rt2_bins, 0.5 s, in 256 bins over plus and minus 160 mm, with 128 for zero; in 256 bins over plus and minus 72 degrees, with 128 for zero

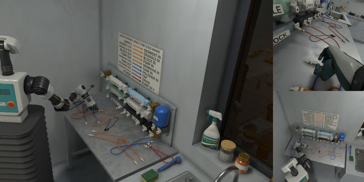R 481 -462 855, 23 -35 -91, -83 -56 0, 5, tips 18 32 106, 18 62 108, 6 43 74, -10 40 66, -21 39 60. Base. Camera -1404 -770 1970, 90 -2 -44, 0 -100 5

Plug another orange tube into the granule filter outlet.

0 136 116 99 128 128 126 241 128 128 128 128 128 128 128 128 128 128 128 128 128 128 128 128 128 128
